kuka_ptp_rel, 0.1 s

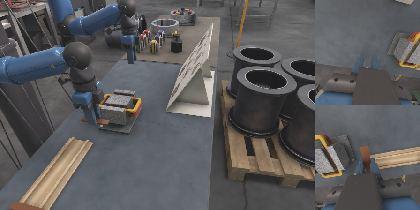R joints 2 -12 117 0 -105 5, 358 -229 127, 0 -1 -100, -14 -99 1, 20. L joints -11 -1 113 0 -113 4, 413 148 167, 0 0 -100, -13 -99 0, 25. Torso joints 800. Base. Camera 640 -744 583, -10 79 -60, 99 11 -3

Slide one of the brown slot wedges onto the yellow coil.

R: PTP_REL {A1 -4.65, A2 -1.23, A3 1.37, A4 -0.01, A5 -0.13, A6 4.65}
R: GRIP(0.3)
